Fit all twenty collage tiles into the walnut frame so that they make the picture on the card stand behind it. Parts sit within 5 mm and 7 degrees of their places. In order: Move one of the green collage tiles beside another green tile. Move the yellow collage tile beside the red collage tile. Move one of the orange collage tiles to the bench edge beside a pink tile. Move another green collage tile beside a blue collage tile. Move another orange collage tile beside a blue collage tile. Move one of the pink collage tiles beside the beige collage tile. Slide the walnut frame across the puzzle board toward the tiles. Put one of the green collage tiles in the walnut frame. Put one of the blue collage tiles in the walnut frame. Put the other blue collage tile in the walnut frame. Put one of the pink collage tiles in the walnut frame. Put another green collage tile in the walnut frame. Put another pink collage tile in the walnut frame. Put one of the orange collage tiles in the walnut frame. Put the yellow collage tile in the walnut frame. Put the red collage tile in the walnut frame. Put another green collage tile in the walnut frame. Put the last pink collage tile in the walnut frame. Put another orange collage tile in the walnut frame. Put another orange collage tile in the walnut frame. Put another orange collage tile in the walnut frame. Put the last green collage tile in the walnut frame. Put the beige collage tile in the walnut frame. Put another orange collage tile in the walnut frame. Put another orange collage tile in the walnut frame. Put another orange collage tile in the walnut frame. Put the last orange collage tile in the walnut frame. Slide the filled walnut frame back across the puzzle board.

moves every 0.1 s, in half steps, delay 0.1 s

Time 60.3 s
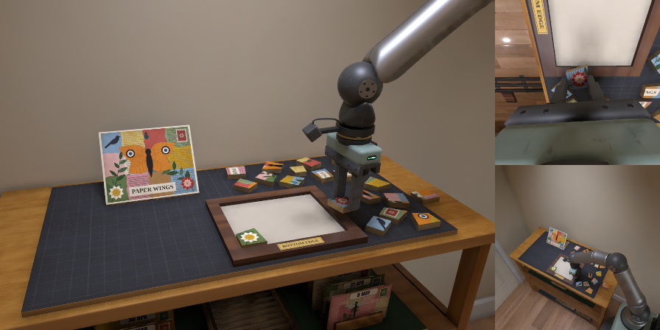C523 R545599427501600500471500596038e618488437

R481508476498514501500
R492506492
hold
R500500500
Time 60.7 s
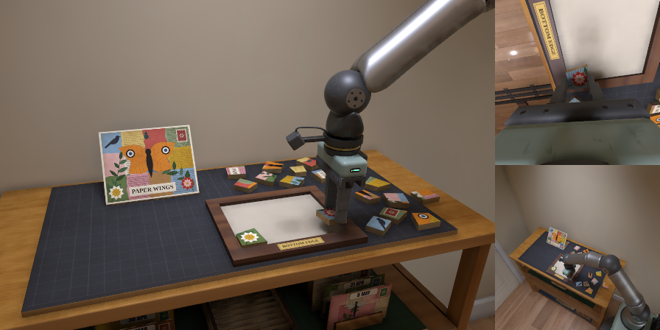C523 R543600424500600500477500597038e616490436

hold
hold
R502504499
R501510497
R501516497
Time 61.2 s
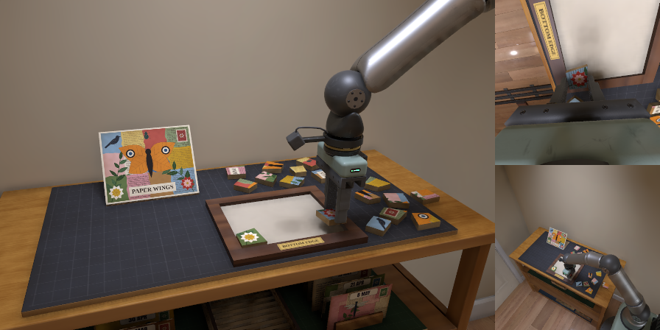C523 R543601424500600500477501597038e616491436

R502518499
R504514498
R506510498
R505508496
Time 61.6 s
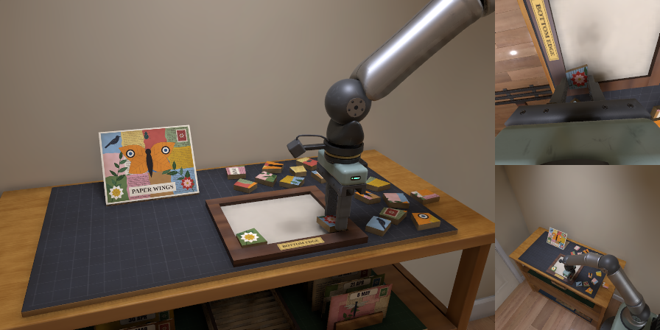C523 R543604423500600500477501597038e615491435

R501506497
hold
R500502500500498500506
hold
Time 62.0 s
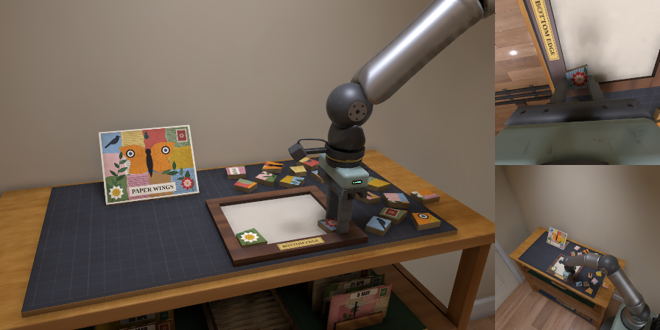C523 R544605423500600500477500597039e614492435

hold
hold
R500498500
R500494500
R503486501
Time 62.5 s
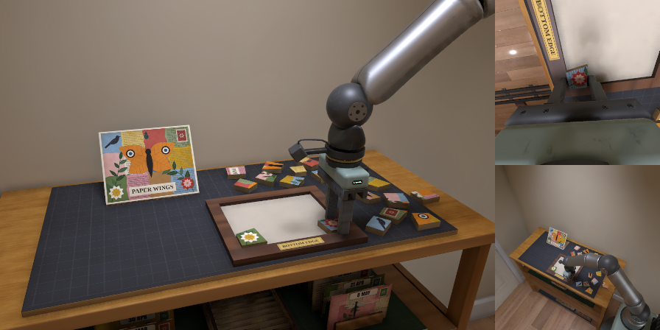C523 R544605423500600500476500597044e615491435

R505482502500496500500
R517484504500484500500
R533488505500468500505
R554492509500448500500
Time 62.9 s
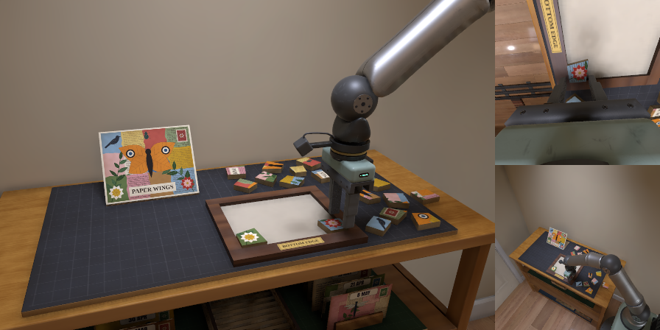C523 R549601424500600500459500591049e619488437

R570496511500432500500
R570500511500432500500
R561500510500440500500
R540500507500460500500
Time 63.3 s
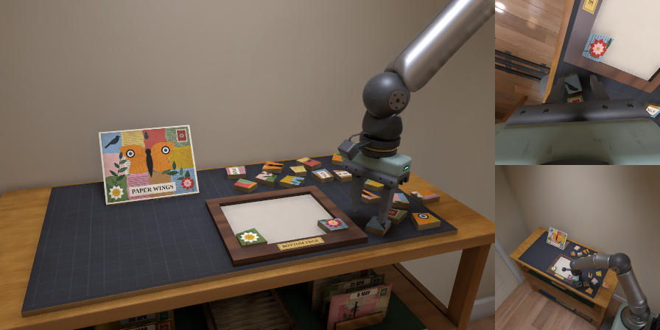C523 R563601426500600500422500562049e628482442

R519500505500480500500
R507500501
hold
hold
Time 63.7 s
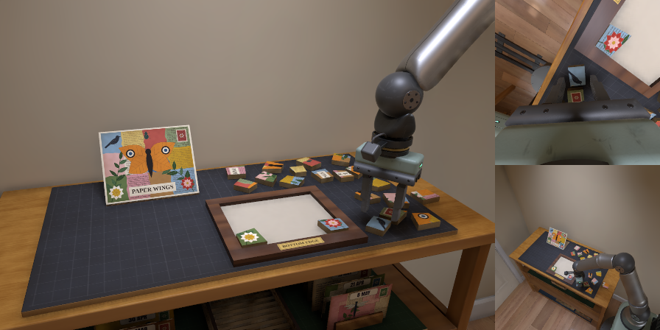C523 R565601426500600500418500558049e629481443

hold
R500506500
R500512500
R500520500500498500500
R499524498
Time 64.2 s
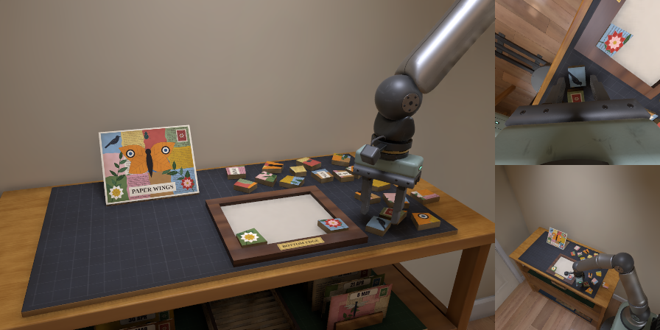C523 R565603426500600500418500558049e628482443

R501522497
R502514499
R500506500
hold
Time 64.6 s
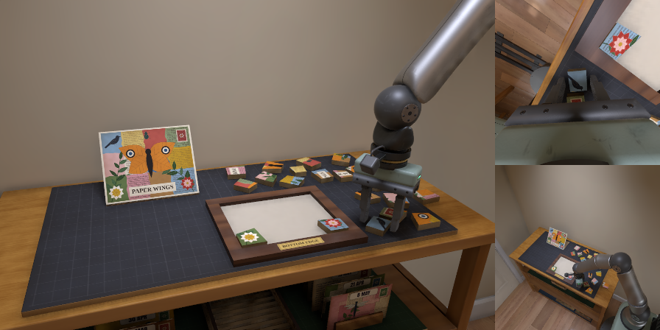C523 R565607426500600500418500557049e626483442

hold
R500500500500500500483
hold
hold
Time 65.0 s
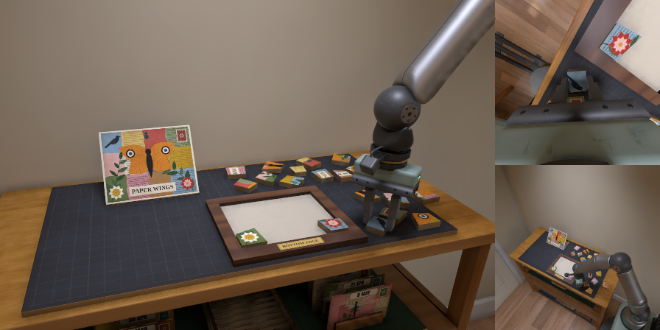C523 R565607426500600500418500557034e626483442

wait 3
R500494500
R500486500
R496470502500502500500
R486460504500504500500
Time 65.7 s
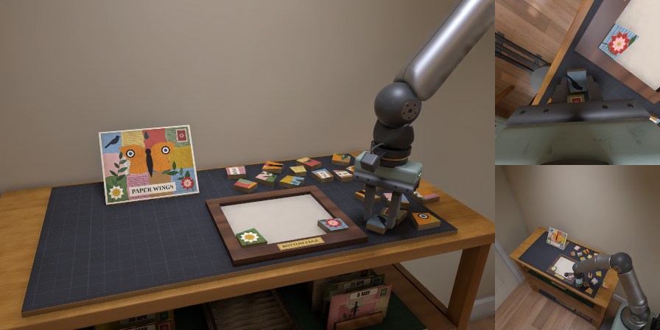C523 R565603426500600500418500558034e628482443

R464464507500510500500
R438476514500516500500
R416490517500522500500
R402498521500526500500
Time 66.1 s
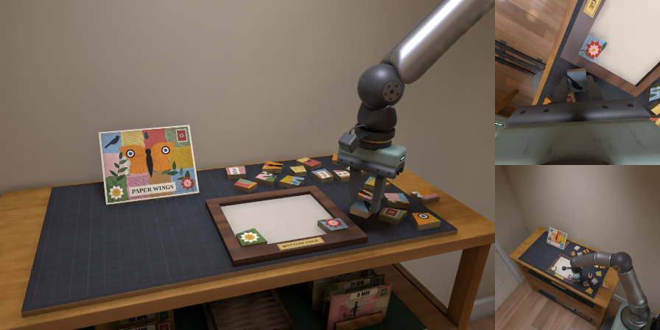C523 R552598429500600500426500567034e623484443

R394502522500528500500
R394500522500528500500
R394500522500528500500
R394500522500528500500
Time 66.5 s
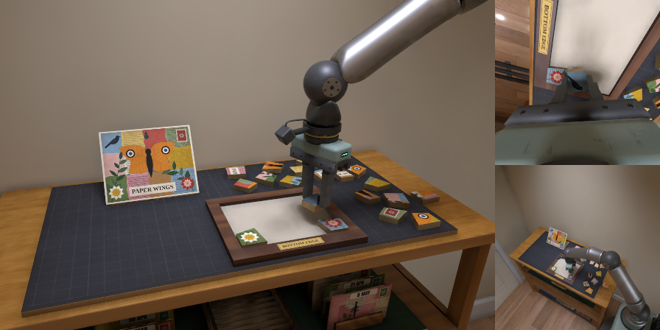C523 R529597434501600500442501581034e608496443

R394502522501528502500
R396502521501528502500
R398502520501526502500
R401504519501524502500
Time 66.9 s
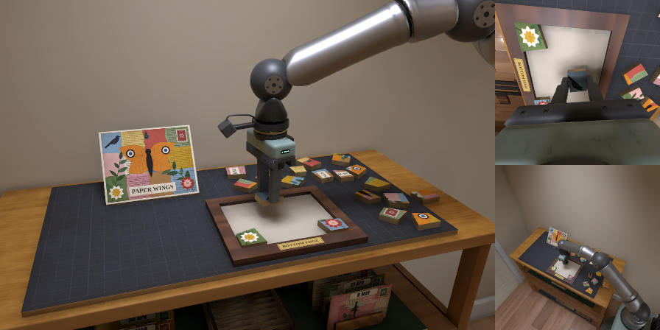C523 R506598439501600500460500592034e593516443

R423506514499520503500
R446510511499514503500
R470506506501508502500
R488506503
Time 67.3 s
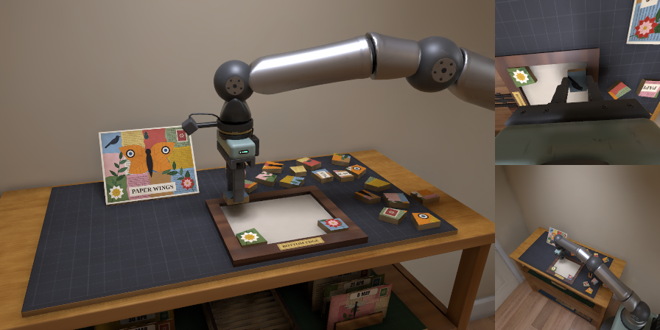C523 R494600441501600500471500596034e584535444

hold
R498500501
hold
hold
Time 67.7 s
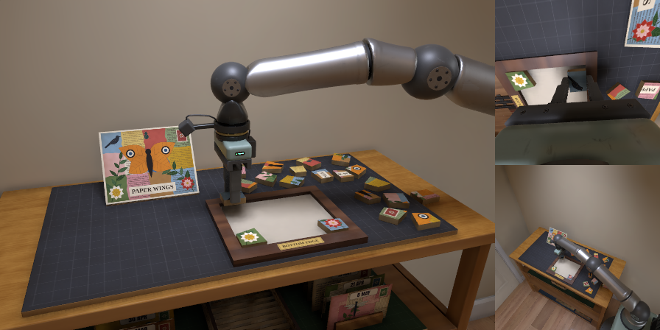C523 R493600441500600500471500596034e584536444

R502504499
R501510497
R499514498
R498518501
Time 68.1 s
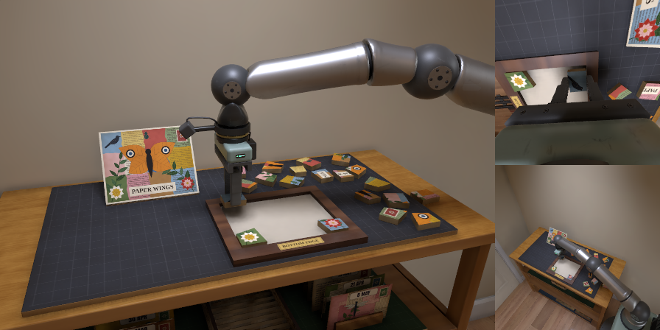C523 R493602441500600500471500596034e584536444

R497516503
R495512504
R494508502
R496506502
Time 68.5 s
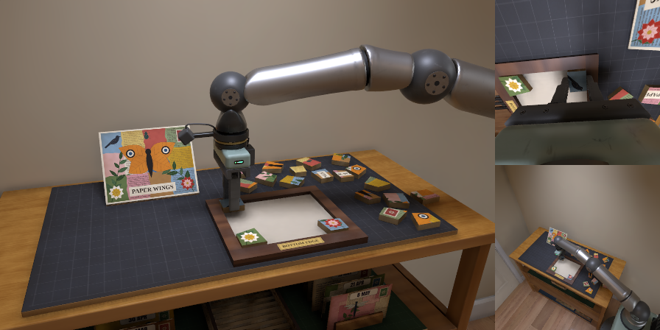C523 R493605442500600500471500596034e583539444

hold
R498502501500500500506
hold
R500502500
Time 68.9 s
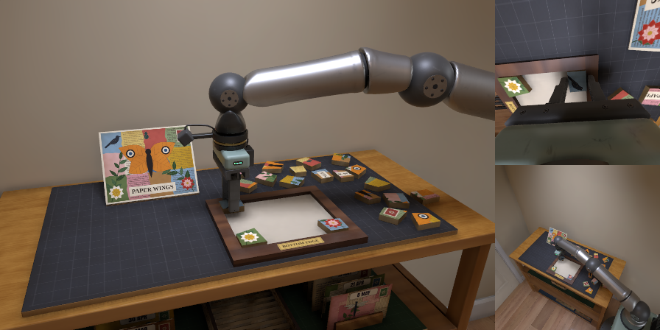C523 R492605442500600500471500596040e582540445

hold
R499500498
hold
hold
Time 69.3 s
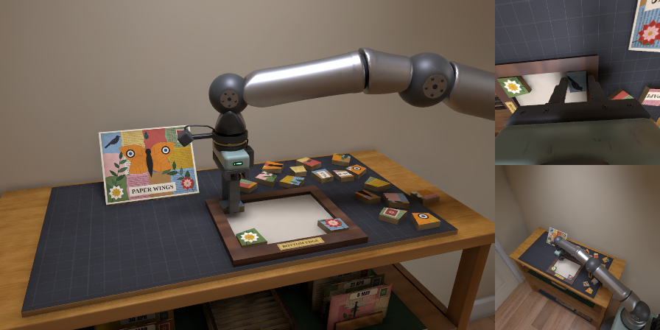C523 R492605442500600500471500596040e582540444

hold
R500494500
R501488502500502500500
R500476511500510500500
R501468522500524500521
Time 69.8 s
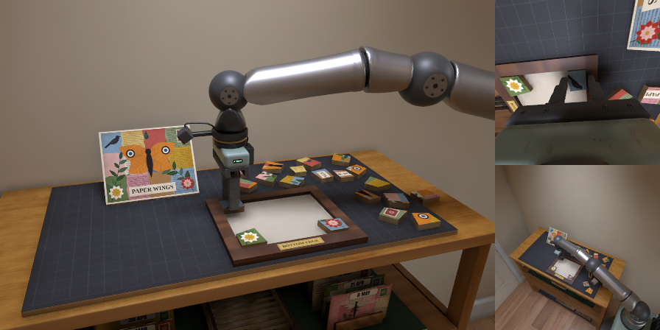C523 R492602443500600500474500597040e583539445

R502474545501550502500
R503484566499574503500
R504494583499590503500
R503498586499596503500
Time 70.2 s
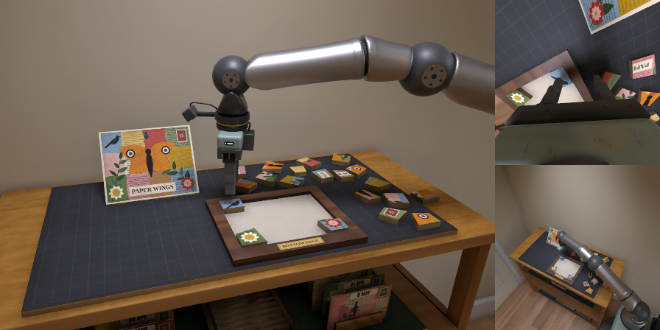C523 R493599456499600500525500597061e584535450

R503500588499598503500
R503500588498598501500
R503502588498598501500
R502504584499592503500
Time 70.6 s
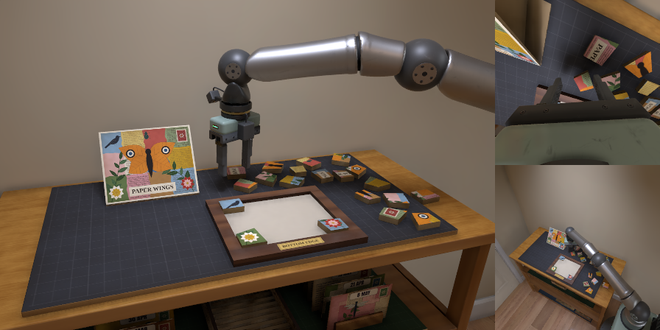C523 R494599475498600500584502554061e584536459

R502508569499576503500
R502512549498556501500
R500510526500530500500
R500506509500510500500
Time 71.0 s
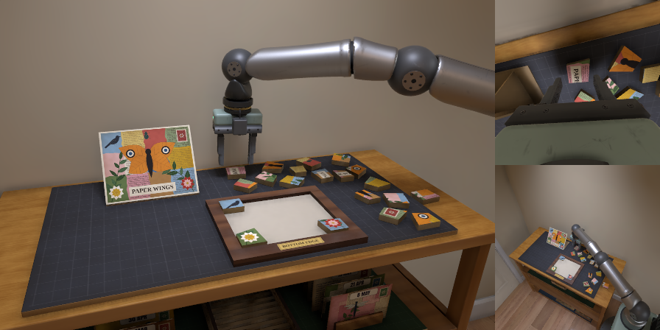C523 R494600487497600501599503513061e584540464

hold
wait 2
R500500500
hold
R500504500
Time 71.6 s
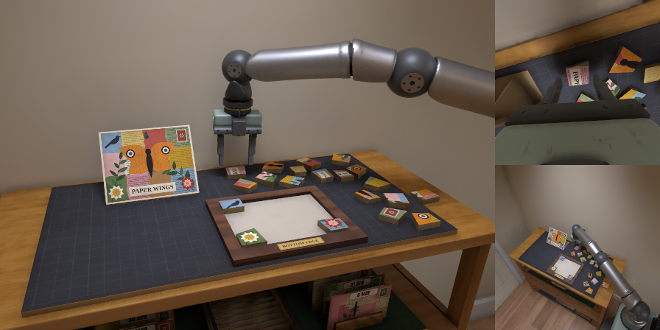C523 R494601487497600500599503513061e584540465

R500510500
R502520499
R502526499
R500522500
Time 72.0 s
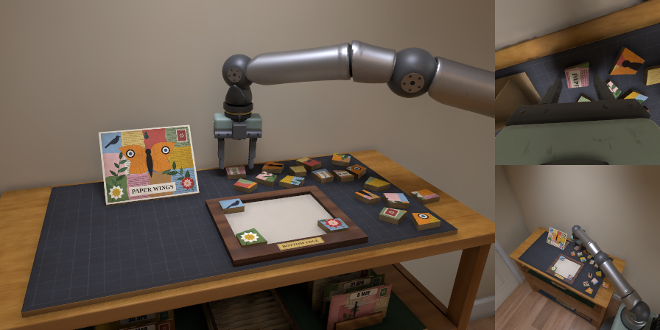C523 R494605487497600500599503513061e584540464

R500514500
R500506500
hold
hold
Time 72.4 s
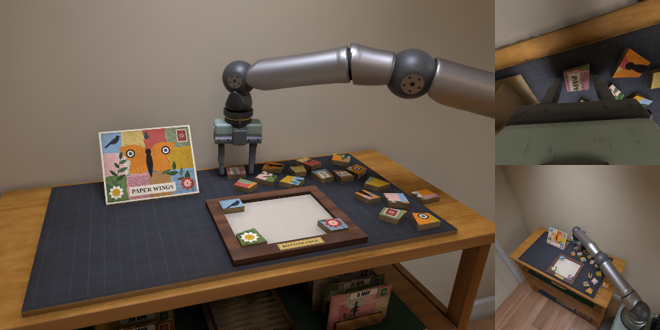C523 R494607487497600500599503513061e583541464

R500500500501500502482
hold
R500498500
R498500501
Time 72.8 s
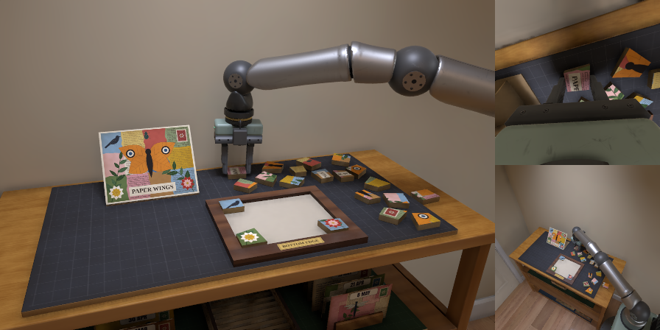C523 R494607487496600501599504513046e584539464

hold
hold
R500494500
R502486499
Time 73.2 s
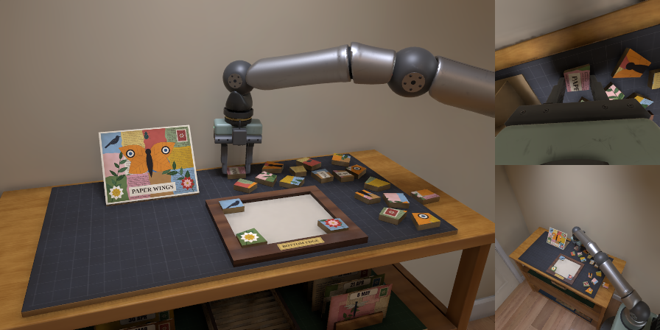C523 R494606487496600501599504513046e584540464

R502470495500498500500
R503460488499492498500
R508462464501476497500
R517476438502458499500
